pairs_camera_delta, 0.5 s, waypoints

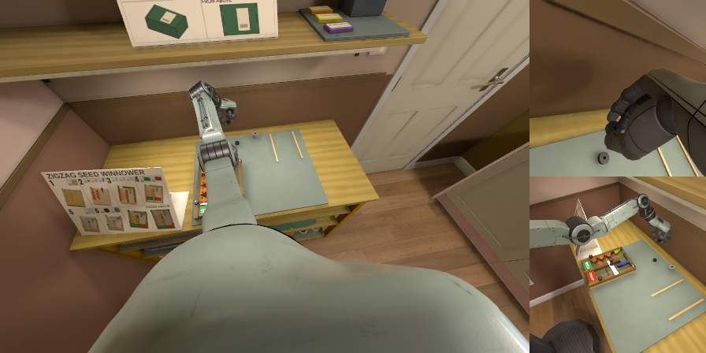R -200 -298 951, 0 55 84, 54 -70 46, 15, tips 20 36 148, 31 71 150, 8 71 150, -13 51 68. Base. Head -20 57. Camera 781, 0 -55 -84

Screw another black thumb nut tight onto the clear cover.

position x=+43 y=+104 z=-64 rotation rx=+0.1 ry=-18.0 rz=-27.5 grip=-15 thumb thumb_x=+2 thumb_y=+12 thumb_z=-3 index index_x=-1 index_y=-7 index_z=-2 middle middle_x=+0 middle_y=-5 middle_z=-2 ring ring_x=+0 ring_y=-1 ring_z=+0 | base forward=+0 left=+0 turn_left=+0.0
